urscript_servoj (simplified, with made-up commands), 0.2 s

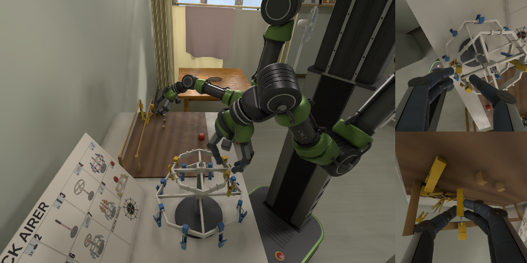R joints 69 -3 101 26 -42 -149, 382 -634 68, 76 -2 -65, 2 100 0, 6, tips 0 -11 145, 12 12 146, -12 12 146. L joints -20 25 114 29 -105 150, 533 0 266, 1 -1 -100, 41 -91 1, 28, tips 0 23 146, 12 -21 147, -12 -22 147. Torso joints 640. Base. Camera 869 262 662, -53 -61 -58, -77 64 3
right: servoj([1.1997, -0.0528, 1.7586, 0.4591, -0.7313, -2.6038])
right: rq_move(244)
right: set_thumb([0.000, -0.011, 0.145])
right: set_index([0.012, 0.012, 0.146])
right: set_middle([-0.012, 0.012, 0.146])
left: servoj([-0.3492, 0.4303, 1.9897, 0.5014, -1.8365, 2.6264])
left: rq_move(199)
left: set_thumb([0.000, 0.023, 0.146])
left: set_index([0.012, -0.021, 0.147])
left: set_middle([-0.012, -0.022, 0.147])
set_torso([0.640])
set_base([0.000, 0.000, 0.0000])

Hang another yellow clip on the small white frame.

right: servoj([1.1967, -0.0519, 1.8478, 0.4180, -0.8125, -2.5464])
right: rq_move(255)
right: set_thumb([0.000, -0.003, 0.141])
right: set_index([0.012, 0.006, 0.144])
right: set_middle([-0.012, 0.005, 0.144])
left: servoj([-0.3440, 0.3841, 2.0686, 0.6770, -1.8610, 2.4551])
left: rq_move(198)
left: set_index([0.012, -0.022, 0.147])
set_base([0.000, 0.000, -0.0001])
